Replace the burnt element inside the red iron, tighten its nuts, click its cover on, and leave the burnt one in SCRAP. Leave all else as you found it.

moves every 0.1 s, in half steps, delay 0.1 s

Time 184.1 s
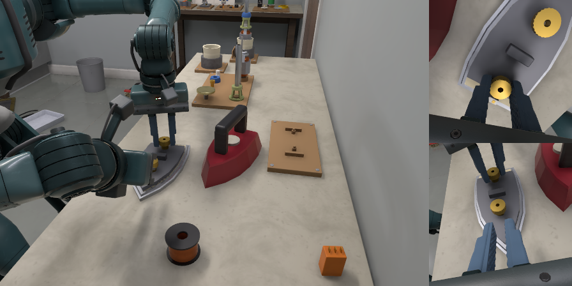C531 R468583369514557581599500484013e391557295 L474593402499600499400499495024e467529476

L500500500503610500500
L500500500501610498500
L500500500500610500500
L500500500502610501500
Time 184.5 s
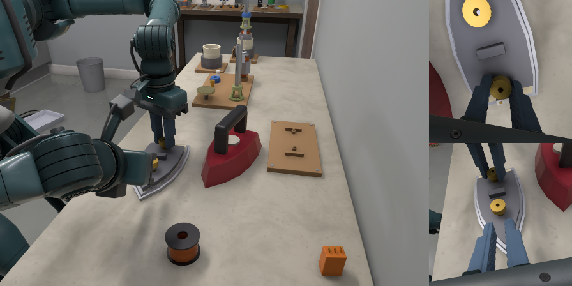C531 R468583369514557581599500484013e391557295 L474593402500600500428500569024e467530476

L500500500503610500500
L500500500503610500500
L500500500503610500500
L500500500503610500500e500492497
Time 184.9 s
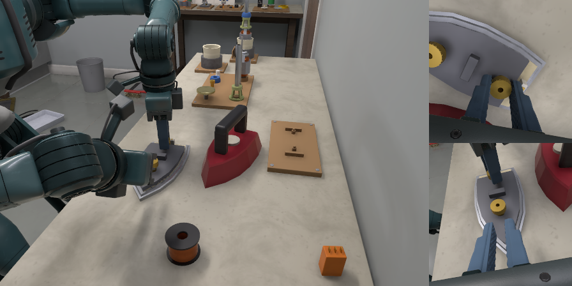C531 R468583369514557581599500484013e391557295 L474593402500600500501500600024e467530476

L500500500503610500500
L500500500503612500500
L500500500503610500500
L500500500503602500500
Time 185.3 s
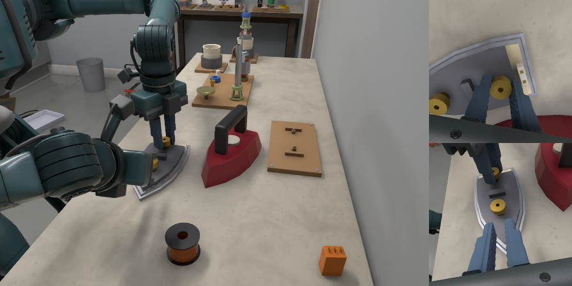C531 R468583369514557581599500484013e391557295 L474593402500600499574501568024e467529476

L500500500503566500500
hold
L500500500501504498500
hold
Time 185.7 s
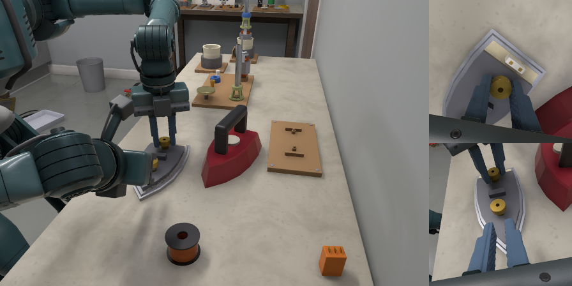C531 R468583369514557581599500484013e391557295 L474593402499600500597501525024e467530476

L500500500501500498510
hold
hold
hold
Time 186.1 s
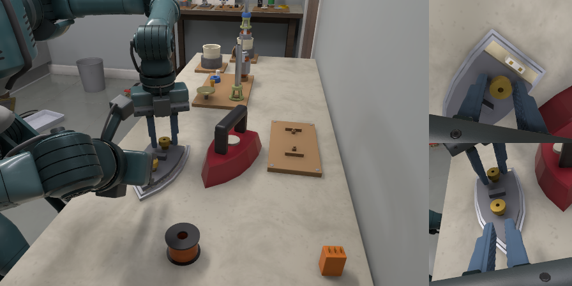C531 R468583369514557581599500484013e391557295 L474593402500600500597500525034e467529476

L500500500500492500500
L500500500498456499500
L500500500498418499500
L500500500497400500500
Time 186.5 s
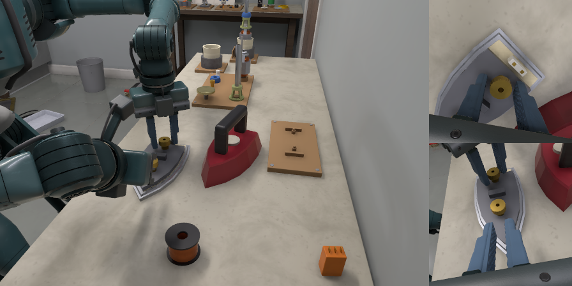C531 R468583369514557581599500484013e391557295 L474593402500600500589500545034e467529476

L500500500499396502500
L500500500499394502500
L500500500500394500500e500494497
L500500500498394499500
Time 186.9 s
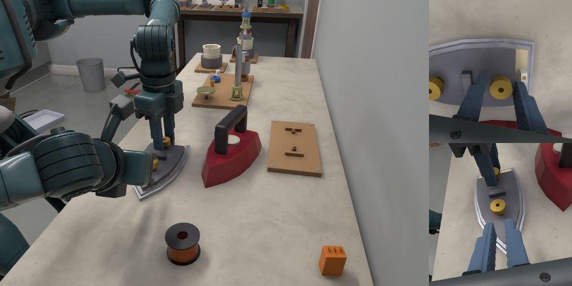C531 R468583369514557581599500484013e391557295 L474593402499600500532500595034e467530476

L500500500498394499500
L500500500497396500500
L500500500499396502500
L500500500500394500500
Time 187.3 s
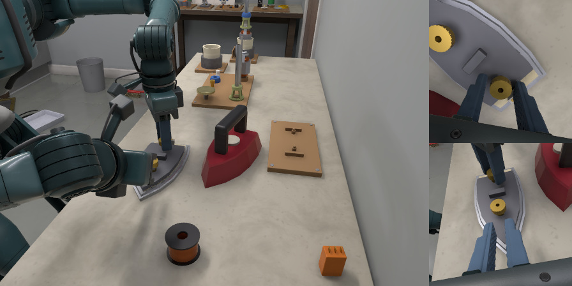C531 R468583369514557581599500484013e391557295 L474593402500600500457500590034e467529476

L500500500500394500500
L500500500498394499500e500496500
L500500500498394499500
L500498500498396499500
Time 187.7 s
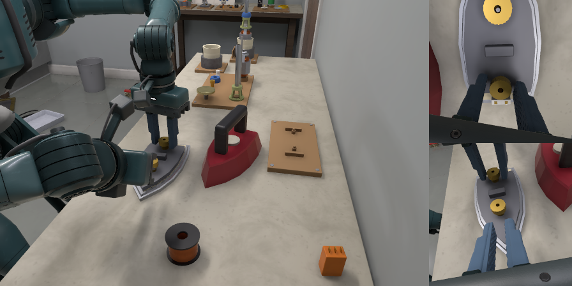C531 R468583369514557581599500484013e391557295 L474593402500600500406500533034e467529476

L500500500497396500500
L500500500497394500500
L500500500499394502500e500492497
L500500500500396500500
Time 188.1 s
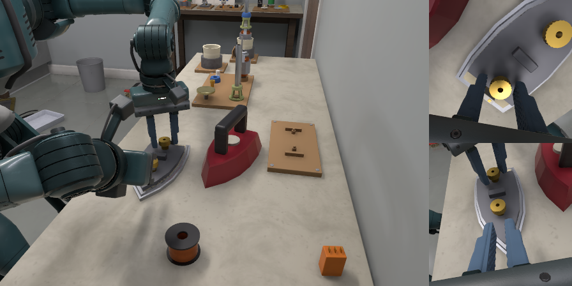C531 R468583369514557581599500484013e391557296 L474593402500600499410499457034e467529476

L500500500500396500500
L500500500498394499500
L500500500498394499500
L500500500500396500500
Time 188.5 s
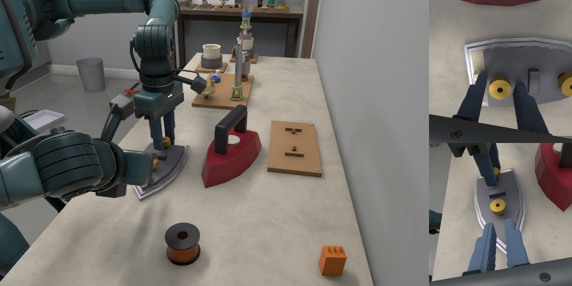C531 R468583369514557581599500484013e391557295 L474593402500600499466500406034e467528476

L500500500499396502500
L500500500499394502500
L500500500498394499500
L500500500498394499500
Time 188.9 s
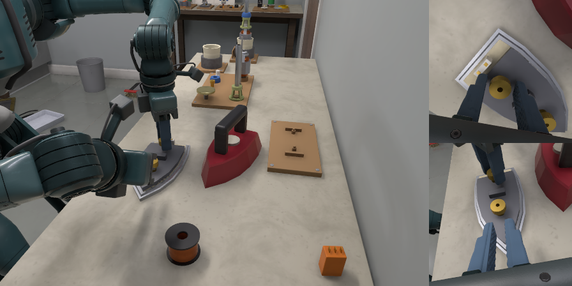C531 R468583369514557581599500484013e391557295 L474593402500600500542500409034e467528476

L500500500500396500500e500492497
L500500500499396502500
L500500500500402500500
L499500502500436500500
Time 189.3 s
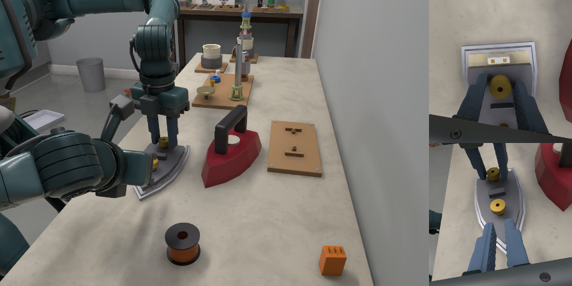C531 R468583369514557581599500484013e391557295 L474593402500600500593500464034e467527476

L500500500
hold
hold
L500500500500500500466
hold
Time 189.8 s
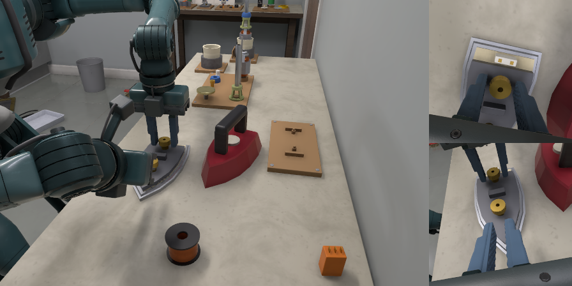C531 R468583369514557581599500484013e391557295 L474593402500600500598500482034e467527476

hold
hold
L500500500500504500500
L500502500500516500500
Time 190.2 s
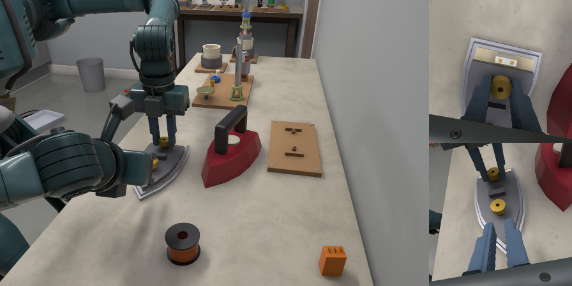C531 R468583369514557581599500484013e391557295 L474593402500600500598500482024e467527476

L500502500500536500500
L500502500500568500500
L500502500500594500500
L500502500500606500500
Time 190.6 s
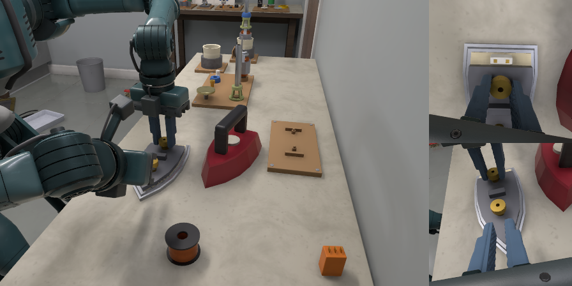C531 R468583369514557581599500484013e391557295 L474593402500600500589500455024e467528476

L500502500502610501500
L500502500503610500500
L500502500501610498500
L500502500501610498500
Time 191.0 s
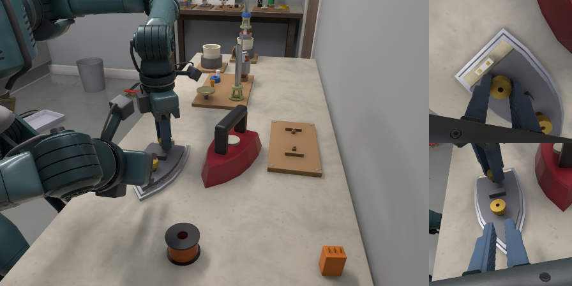C531 R468583369514557581599500484013e391557295 L474593402500600500531500405024e467528476

L500502500503610500500
L500502500503610500500
L500502500503610500500
L500502500502610501500
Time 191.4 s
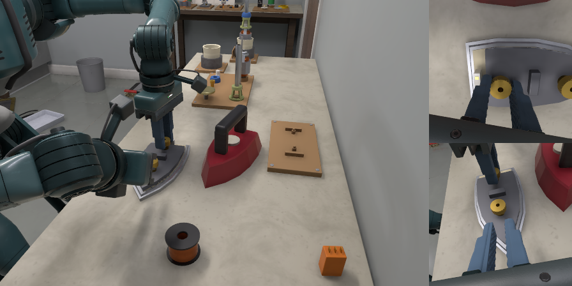C531 R468583369514557581599500484013e391557295 L474593402500600499452499412024e467529476

L500500500503610500500
L500500500503610500500
L500500500503612500500
L500500500501610498500
